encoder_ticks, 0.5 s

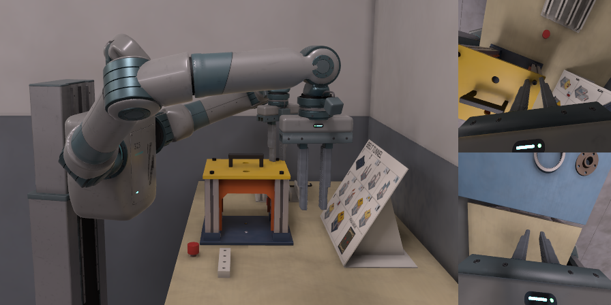R joints 134 45 -128 73 -61 94 92, 646 -447 277, 0 0 -100, -96 -28 0, 26. L joints 109 50 -82 120 112 -103 -156, 480 247 216, 0 0 -100, 75 66 0, 26. Torso joints 554. Base. Camera 719 -1487 580, -22 96 -20, 97 22 0
3570,2564,586,2878,1354,3123,3096,26,3289,2622,1110,3413,3321,879,278,26,554,0,0,2048

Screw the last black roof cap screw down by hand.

3570,2564,586,2878,1354,3123,3096,26,3310,2619,1118,3392,3343,858,295,26,554,0,0,2048
